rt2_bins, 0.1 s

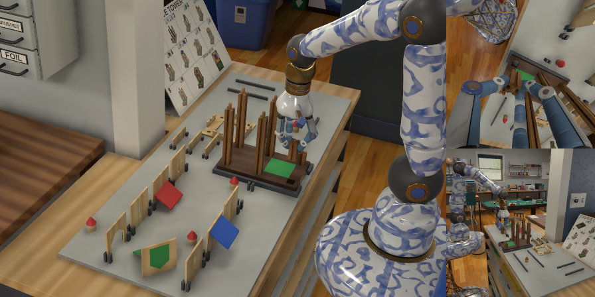R 373 -125 154, 2 0 -100, 100 -4 2, 10, tips 0 -29 146, 5 1 147, -5 1 147. Base. Camera 36 1105 991, 32 -76 -57, -91 -41 4

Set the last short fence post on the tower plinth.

0 128 128 116 128 128 130 215 128 128 128 128 128 128 128 128 128 128 128 128
